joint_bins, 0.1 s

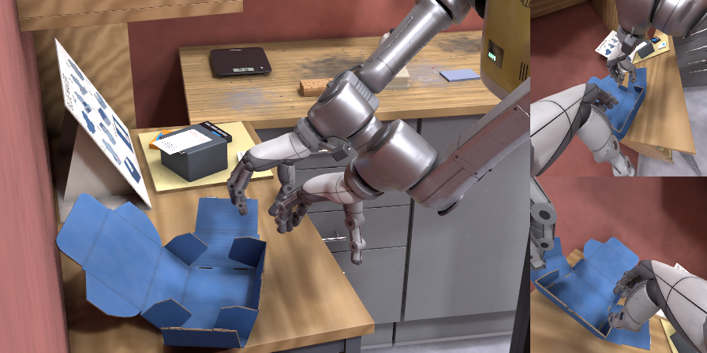R joints 52 1 -56 88 -3 -102 78, 657 101 164, 19 -4 -98, 96 -22 19, 37, tips 14 25 134, 25 77 135, 6 79 135, -11 79 131. L joints 107 77 -143 111 17 12 71, 600 288 203, 5 -7 -100, -58 81 -9, 104, tips 8 13 131, 24 -116 133, 7 -116 134, -11 -116 129. Torso joints 862. Base. Camera 985 1333 911, -23 -85 -47, -96 27 -1

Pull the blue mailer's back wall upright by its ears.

134 124 125 117 133 126 139 93 128 128 128 128 128 128 128 128 128 128 128 128 130 128 127 128 128 128 129 255 128 128 128 128 128 128 128 128 128 128 128 128 127 128 128 128
